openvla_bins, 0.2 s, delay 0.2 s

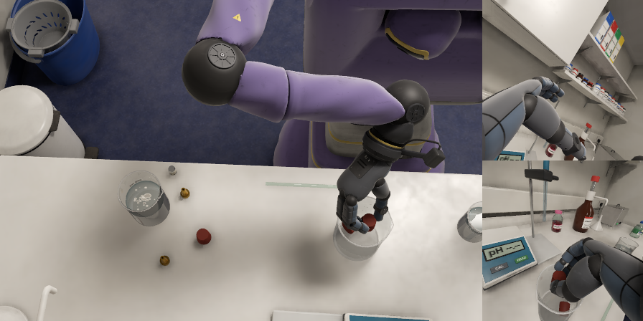R 206 96 937, 25 75 61, -90 41 -14, 16, tips 17 21 105, 26 53 107, 7 53 107. L 333 -74 690, -99 14 9, -3 -70 71, 83, tips 17 11 104, 26 -92 107, 7 -92 107. Camera 1055, -7 -38 -92

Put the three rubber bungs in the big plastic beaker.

128 129 129 128 128 128 81 128 124 128 128 132 128 128 132 128 128 128 128 128 128 128 255 128 128 128 128 128 128 128 128 128
